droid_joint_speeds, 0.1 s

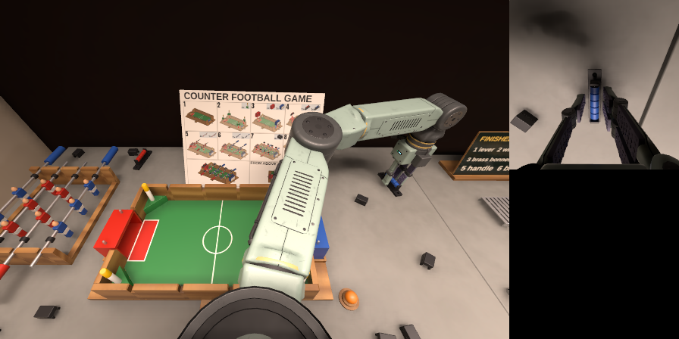R joints 13 98 96 63 80 88 -85, 693 -451 30, 0 0 -100, 18 -98 0, 29. Torso joints 617. Base. Head 0 46. Camera 236 0 548, 69 0 -72, 0 -100 0

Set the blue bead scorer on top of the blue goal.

[0.00, 0.00, 0.00, 0.00, 0.00, 0.00, 0.00, 1.00, 0.000, 0.000, 0.000, 0.00, 0.00, 0.00]
